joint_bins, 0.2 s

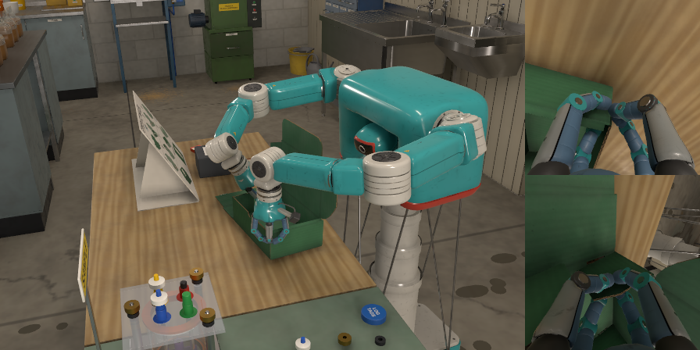R joints 85 29 -80 69 -59 98 98, 418 -84 60, -58 6 -81, -60 65 48, 0, tips 0 -6 121, 9 0 123, 0 6 122, -7 0 123. L joints 86 45 -78 89 -88 82 127, 506 153 65, 0 -3 -100, 41 91 -2, 4, tips 0 3 114, 11 0 119, 0 -14 119, -6 0 116. Torso joints 373. Base. Camera 911 1197 777, -32 -85 -43, -93 37 -3

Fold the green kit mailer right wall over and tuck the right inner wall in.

128 128 128 128 128 128 128 0 128 128 128 128 128 128 128 128 128 128 128 128 128 126 128 123 129 128 129 0 128 128 128 128 128 129 128 128 128 128 128 129 128 128 128 128
